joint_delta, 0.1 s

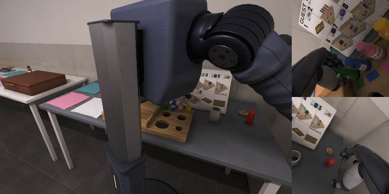R joints 37 37 -28 119 42 -92 25, 524 -188 283, 0 0 -100, 95 30 0, 54, tips 15 12 124, 24 82 126, 7 81 126, -10 41 66, -22 39 60. L joints -13 9 -29 121 -50 -94 42, 361 235 87, -7 43 -90, -87 -47 -16, 24, tips 15 -26 124, 21 -65 125, 4 -65 125, -13 -59 121, -28 -61 109. Torso joints 812. Base. Camera -282 -368 534, 54 72 -43, 80 -61 -2

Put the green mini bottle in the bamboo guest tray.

R499500500500499501500501t500500500i500500500m500500500r500500500l500500500 L503510493487507501519485t501484496i500510497m500506498r500500500l500500500 B500500500
